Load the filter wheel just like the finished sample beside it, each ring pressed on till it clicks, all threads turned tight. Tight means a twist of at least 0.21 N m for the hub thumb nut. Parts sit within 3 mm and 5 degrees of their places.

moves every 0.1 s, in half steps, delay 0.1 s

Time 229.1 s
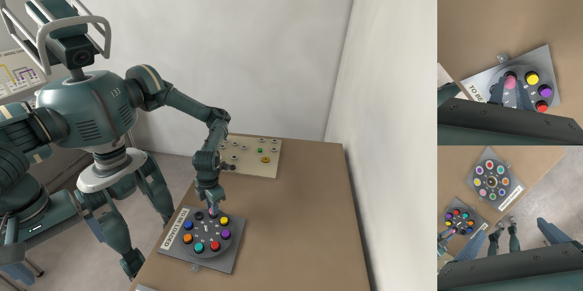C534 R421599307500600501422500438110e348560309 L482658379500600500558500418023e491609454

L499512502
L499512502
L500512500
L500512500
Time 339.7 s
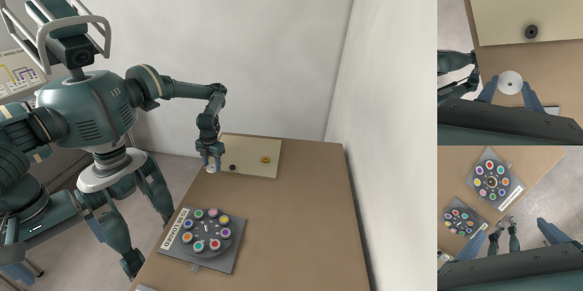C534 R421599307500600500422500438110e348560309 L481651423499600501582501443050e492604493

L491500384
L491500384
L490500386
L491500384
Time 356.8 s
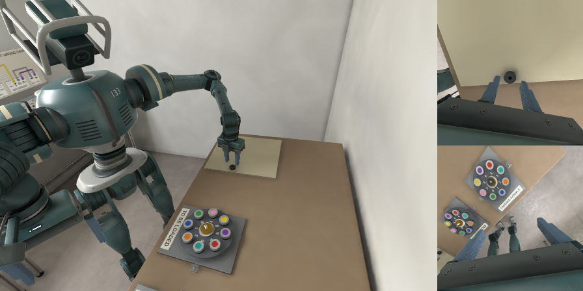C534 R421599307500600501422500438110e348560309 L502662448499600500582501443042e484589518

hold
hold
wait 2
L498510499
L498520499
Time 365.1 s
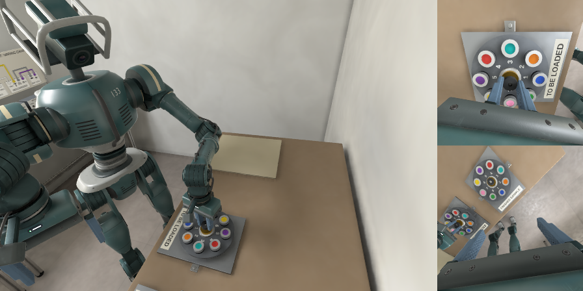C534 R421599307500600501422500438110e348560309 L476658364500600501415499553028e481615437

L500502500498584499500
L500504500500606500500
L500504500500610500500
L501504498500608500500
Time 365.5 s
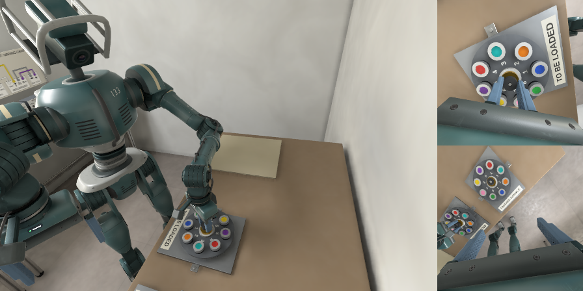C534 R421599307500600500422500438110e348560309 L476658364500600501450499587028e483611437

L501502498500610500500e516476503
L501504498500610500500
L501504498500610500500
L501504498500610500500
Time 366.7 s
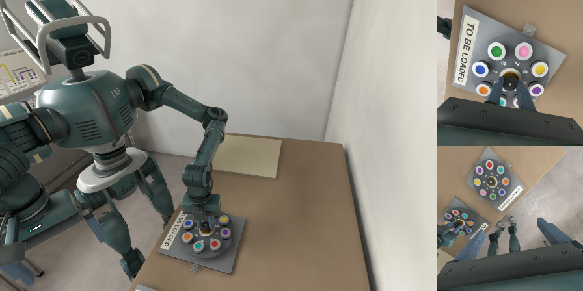C534 R421599308500600500422500438110e348560309 L477658364500600500597500475028e489600437

L498504499500610500500e504482495
L498504499500610500500
L498504499500610500500
L498504499500610500500
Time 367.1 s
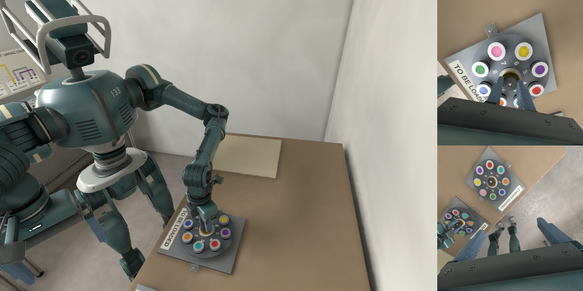C534 R421599308500600500422500438110e348560309 L477658364500600501542500409028e490596437

L497504500500610500500
L497504500500610500500
L497504500500610500500e504484498
L497504500500612500500
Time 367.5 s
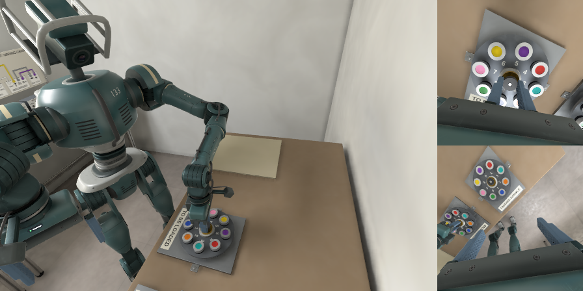C534 R421599307500600500422500438110e348560309 L477658364500600500475501403028e490595437

L497504500500610500500
L497504500500610500500
L497504500500604500500
L499504502500568500500
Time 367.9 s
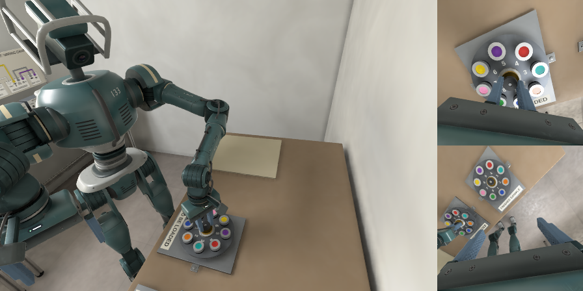C534 R421599307500600501422500438110e348560309 L477658364500600500414500449028e491592436

hold
hold
hold
L499504502502500501510
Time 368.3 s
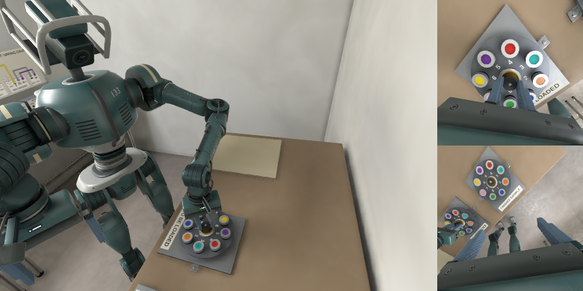C534 R421599307500600501422500438110e348560309 L477658364500600500403500477028e491592436

hold
hold
hold
L498498499498476499500
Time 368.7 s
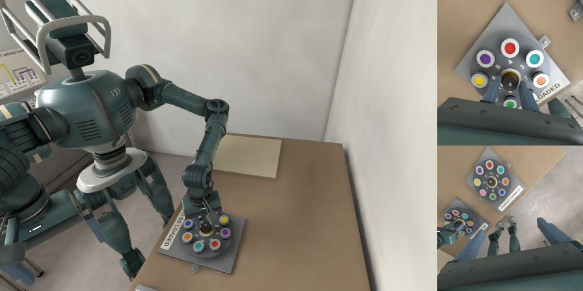C534 R421599307500600501422500438110e348560309 L477659364500600501403500477038e491592436

L498498499500434500500e500498500
L501498498500404500500
L501498498500392500500
L500500500500392500500
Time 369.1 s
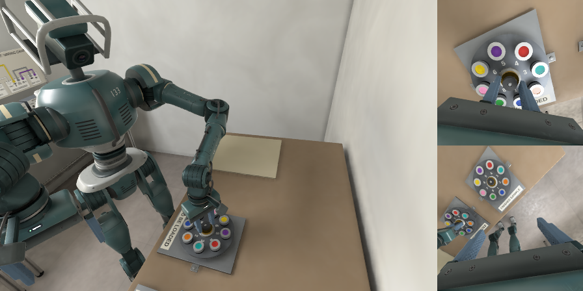C534 R421599307500600501422500438110e348560309 L477658364500600500425500433038e491592436

L500500500501392498500
L500500500500390500500
L500500500500392500500e499508502
L502500501500390500500
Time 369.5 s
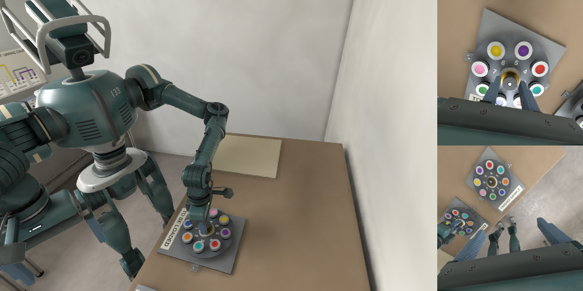C534 R421599307500600501422500438110e348560309 L476658364500600500494500400038e490595437

L500500500500390500500
L500500500500390500500
L500500500500390500500
L500500500500390500500e497508500
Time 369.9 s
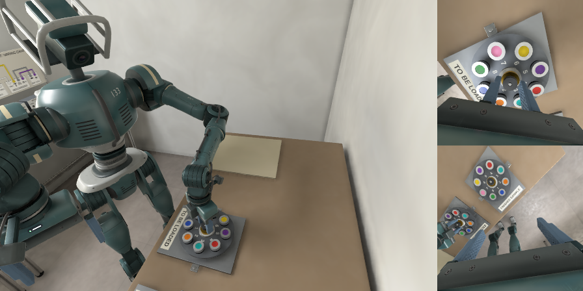C534 R421599307500600501422500438110e348560309 L477658364500600500566500425038e490597437

L498500499500392500500
L498500499500392500500
L500500500500392500500
L502500501500392500500
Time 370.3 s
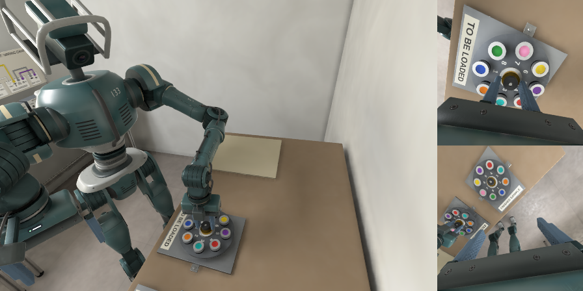C534 R421599307500600501422500438110e348560309 L476658364500600501600500504038e488601438

L500500500500390500500
L500500500500390500500e494514501
L498500499500392500500
L500500500500392500500
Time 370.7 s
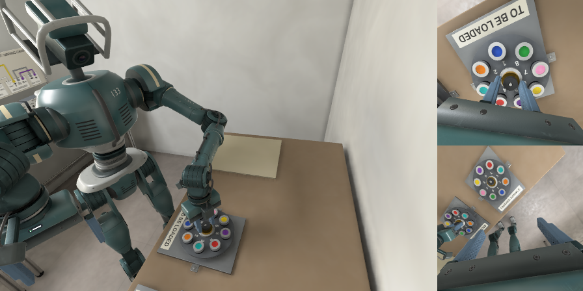C534 R421599307500600501422500438110e348560309 L477658364500600501575500566038e487604438

L500502500500390500500
L502500501500390500500e492516501
L500500500500390500500
L500500500498392499500
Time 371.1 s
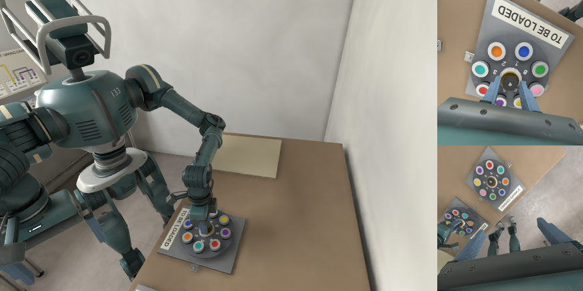C534 R421599307500600501422500438110e348560309 L477658364500600501506499600038e485607438

L500502500500392500500
L500500500500390500500e488518498
L500500500500390500500
L500500500498416499500
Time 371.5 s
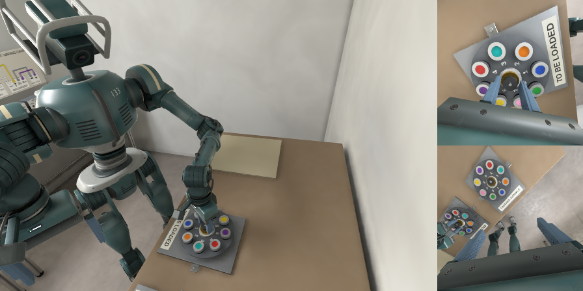C534 R421599307500600501422500438110e348560309 L477658364500600501433499575038e483612438

L500500500500456500500
hold
hold
hold
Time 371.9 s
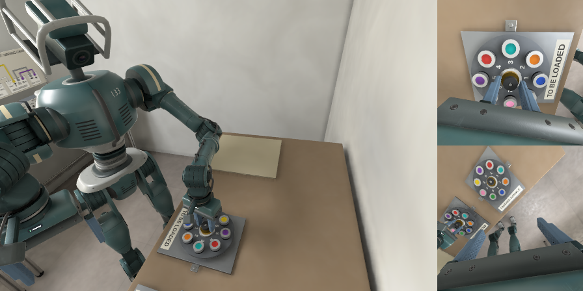C534 R421599307500600501422500438110e348560309 L477658364500600501415500552038e481614437

L500500500500502500485
hold
L500500500500500500500
hold
hold
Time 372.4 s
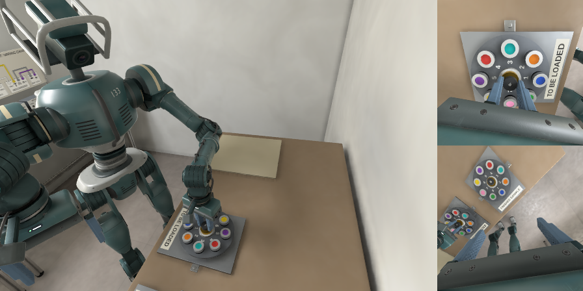C534 R421599307500600501422500438110e348560309 L476658364500600501415500553028e481614437

hold
L500500500500524500500
L500500500500564500490
L500500500500596500500
L500500500500608500500e517474501
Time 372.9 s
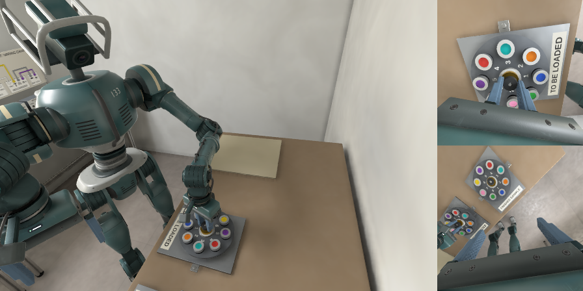C534 R421599307500600501422500438110e348560309 L476658364500600501434499575028e483612438

L500500500500610500500
L500500500500608500500
L500500500500608500500
L500500500500610500500
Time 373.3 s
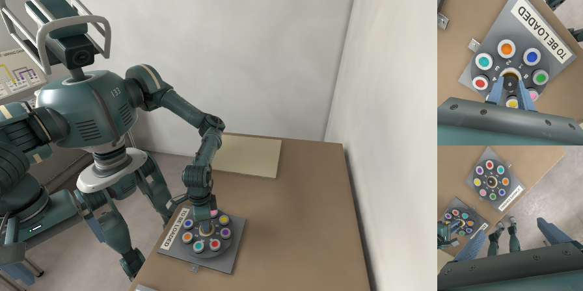C534 R421599307500600500422500438110e348560309 L476658364500600501496499600028e485608438

L500500500500610500500e511476499
L500502500500610500500
L500502500500610500500
L500502500500608500500
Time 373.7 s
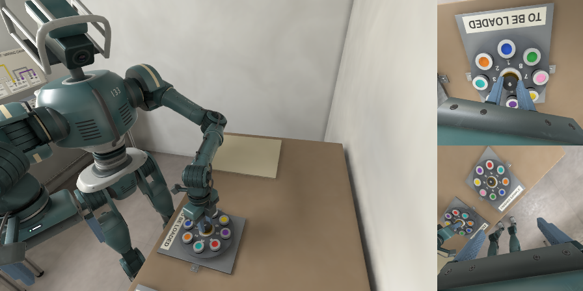C534 R421599307500600500422500438110e348559309 L476658364500600501568499573028e487604438

L498502499500608500500
L498502499500608500500
L498502499500610500500e508480496
L498502499500610500500
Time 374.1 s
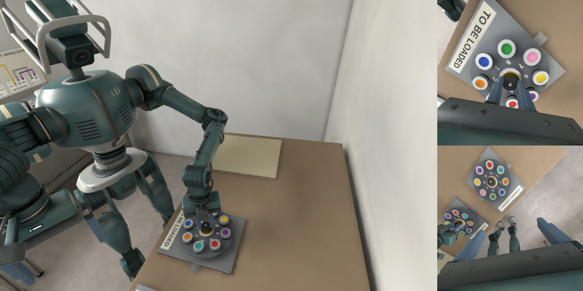C534 R421599308500600500422500438110e348560309 L477658364500600500600500504028e488601438

L498502499500610500500
L498502499500610500500
L498502499500610500500
L498502499500610500500
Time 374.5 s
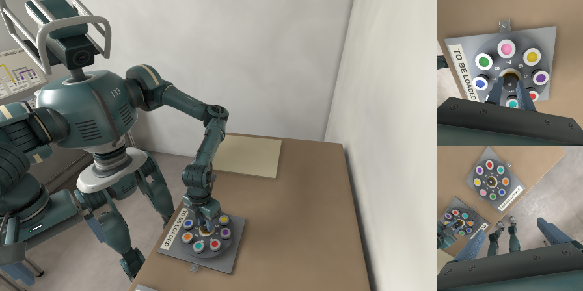C534 R421599307500600501422500438110e348560309 L477658364500600500573500432028e490598437

L498502499500608500500e504482498
L498502499500608500500
L498502499500610500500
L498502499500610500500
